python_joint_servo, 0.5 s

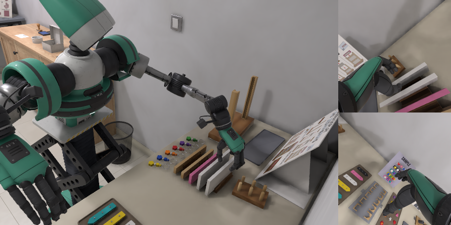R joints 10 75 39 115 80 -97 15, 415 -435 316, 0 0 -100, 100 0 0, 96, tips 15 -12 123, 21 106 124, 4 106 125, -13 107 122, -28 104 102. L joints 69 31 -54 85 45 -76 31, 634 122 106, -4 1 -100, -98 20 5, 37, tips 15 -21 124, 24 -73 125, 7 -73 125, -10 -40 66, -21 -39 60. Torso joints 229. Base. Camera 793 -609 738, -42 74 -52, 85 53 6
right.servo_j([0.173, 1.306, 0.677, 2.009, 1.394, -1.702, 0.266])
right.gripper.move(0.096)
right.move_thumb(0.015, -0.012, 0.123)
right.move_index(0.021, 0.106, 0.124)
right.move_middle(0.004, 0.106, 0.125)
right.move_ring(-0.013, 0.107, 0.122)
right.move_little(-0.028, 0.104, 0.102)
left.servo_j([1.203, 0.541, -0.948, 1.480, 0.789, -1.318, 0.533])
left.gripper.move(0.037)
left.move_thumb(0.015, -0.021, 0.124)
left.move_index(0.024, -0.073, 0.125)
left.move_middle(0.007, -0.073, 0.125)
left.move_ring(-0.010, -0.040, 0.066)
left.move_little(-0.021, -0.039, 0.060)
torso.move(0.229)
base.move(0.000, 0.000, 0.000)

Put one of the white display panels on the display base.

left.servo_j([1.176, 0.552, -0.950, 1.486, 0.784, -1.297, 0.535])
left.move_little(-0.021, -0.039, 0.059)
